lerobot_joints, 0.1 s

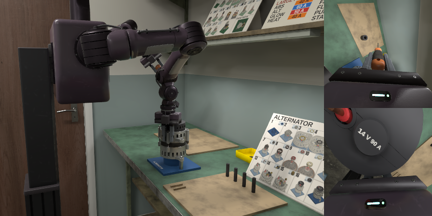R joints 99 7 -118 98 -62 5 135, 412 12 150, 0 0 -100, 71 -71 0, 22. L joints 143 76 -120 125 -74 -7 26, 514 313 436, 65 -1 -76, 71 -35 61, 31. Torso joints 889. Base. Camera -94 -1052 494, 40 90 -17, 91 -41 0
{"right_j1.pos": 98.7, "right_j2.pos": 6.6, "right_j3.pos": -118.2, "right_j4.pos": 97.6, "right_j5.pos": -61.9, "right_j6.pos": 4.9, "right_j7.pos": 135.2, "right_grip.pos": 20, "left_j1.pos": 143.4, "left_j2.pos": 76.4, "left_j3.pos": -120.0, "left_j4.pos": 125.2, "left_j5.pos": -73.5, "left_j6.pos": -7.2, "left_j7.pos": 26.5, "left_grip.pos": 29, "t1.pos": 889.5, "forward.pos": 0.0, "left.pos": 0.0, "turn_left.pos": 0.0}

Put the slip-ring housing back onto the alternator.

{"right_j1.pos": 100.7, "right_j2.pos": 7.6, "right_j3.pos": -116.4, "right_j4.pos": 99.2, "right_j5.pos": -63.8, "right_j6.pos": 6.4, "right_j7.pos": 135.8, "right_grip.pos": 23, "left_j1.pos": 143.5, "left_j2.pos": 76.4, "left_j3.pos": -120.0, "left_j4.pos": 125.3, "left_j5.pos": -73.6, "left_j6.pos": -7.2, "left_j7.pos": 26.6, "left_grip.pos": 21, "t1.pos": 889.5, "forward.pos": -0.1, "left.pos": -0.2, "turn_left.pos": 0.0}
